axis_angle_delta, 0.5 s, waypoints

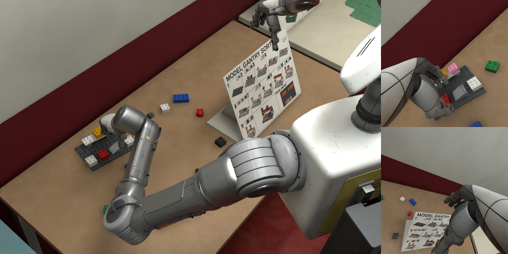R 559 -54 501, 0 0 -100, 100 0 0, 104, tips 9 -10 133, 25 112 135, 7 113 135, -11 113 131. L 639 408 100, 1 0 -100, -95 -33 -1, 45, tips 14 -20 134, 26 -81 135, 6 -82 135, -11 -44 71. Base. Camera -386 624 1306, 61 -30 -74, -37 -93 7

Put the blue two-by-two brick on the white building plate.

right position: -0.1 0.1 0.0
left position: -6.8 -3.1 -3.4; rotation: -0.30 0.25 0.92 1.6; gripper: 4.6; thumb: 0.0 0.0 0.0; index: 0.0 0.0 0.0; middle: 0.0 0.0 0.0; ring: 0.0 0.0 0.0
base: 0.0 0.0 0.0
